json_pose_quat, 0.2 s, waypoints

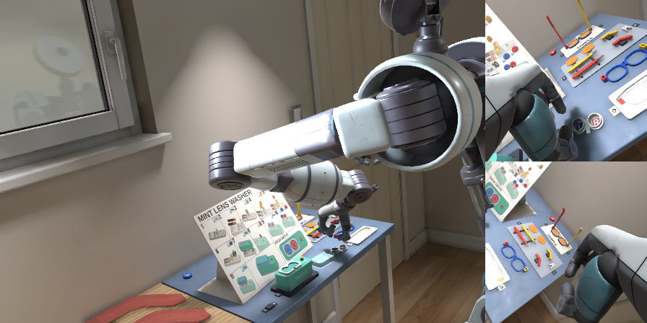R 505 -473 225, 0 0 -100, 88 48 0, 2, tips 24 42 133, 27 75 135, 9 54 93. L 475 -128 58, 4 0 -100, -99 10 -4, 12, tips 24 -35 133, 26 -80 135, 8 -54 93. Base. Camera -361 1078 740, 69 -68 -24, -72 -68 -14
{"right": {"position": [0.505, -0.473, 0.225], "rotation": [0.002, 0.511, 0.859, 0.001], "gripper": 0.002, "thumb": [0.024, 0.042, 0.133], "index": [0.027, 0.075, 0.135], "middle": [0.009, 0.054, 0.093]}, "left": {"position": [0.475, -0.128, 0.058], "rotation": [0.013, -0.670, 0.742, -0.015], "gripper": 0.012, "thumb": [0.024, -0.035, 0.133], "index": [0.026, -0.080, 0.135], "middle": [0.008, -0.054, 0.093]}, "base": [0.000, 0.000, 0.000]}

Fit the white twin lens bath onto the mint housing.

{"right": {"position": [0.506, -0.473, 0.225], "gripper": 0.003, "index": [0.026, 0.075, 0.136]}, "left": {"position": [0.475, -0.128, 0.053], "rotation": [0.015, -0.647, 0.762, -0.019], "middle": [0.008, -0.055, 0.094]}}
